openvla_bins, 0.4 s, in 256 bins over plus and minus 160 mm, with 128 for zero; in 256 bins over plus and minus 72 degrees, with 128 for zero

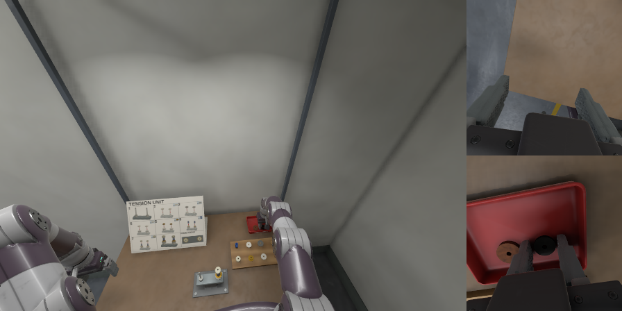R 194 457 1005, 0 83 56, 99 -6 9, 36. L -516 463 603, 0 83 56, 97 -13 19, 94. Base. Camera 959, 0 -83 -56

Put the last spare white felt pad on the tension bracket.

125 112 93 128 128 128 98 128 128 128 128 128 128 255 128 128 128
